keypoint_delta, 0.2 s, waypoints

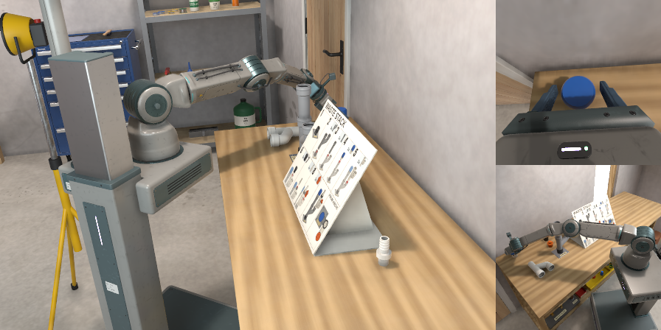R 336 633 1866, 70 71 9, 13 0 -99, 82. Camera 693, -3 41 91, 100 7 0

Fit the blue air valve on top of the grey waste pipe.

R500501500505500468496500534
